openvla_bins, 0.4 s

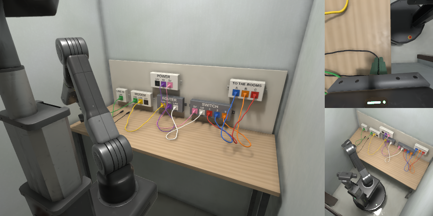R -403 128 1095, 28 92 27, -41 37 -83, 2. Base. Camera 555, -2 -92 -39

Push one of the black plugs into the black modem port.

126 110 119 128 128 128 1 128 128 128
